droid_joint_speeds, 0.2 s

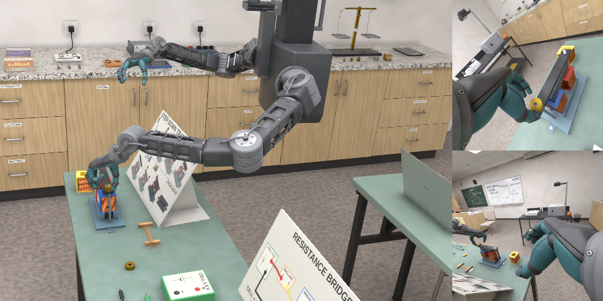R joints 13 62 -1 106 -76 53 -172, 541 -304 346, 5 72 -69, 95 17 25, 69, tips 15 5 124, 21 88 126, 4 89 125, -12 89 122. L joints 62 43 -67 77 68 -50 3, 675 233 160, 1 -2 -100, -88 47 -2, 44, tips 20 -13 125, 24 -72 125, 7 -72 125, -10 -41 66. Torso joints 413. Base. Camera 690 1808 1024, -23 -88 -42, -97 22 8

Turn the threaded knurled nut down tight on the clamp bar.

[-0.10, 0.02, 0.07, 0.05, 0.02, -0.01, 0.00, 0.29, 0.000, 0.000, 0.000, 0.000, 0.000, 0.000, 0.000, 0.000, 0.000, 0.000, 0.000, 0.000, -0.14, 0.30, 0.02, 0.44, -0.06, 0.01, 0.18, 0.65, -0.015, -0.009, -0.002, 0.000, 0.000, 0.000, 0.000, 0.000, 0.000, 0.000, 0.000, 0.000, 0.000, 0.000, 0.000, 0.00]
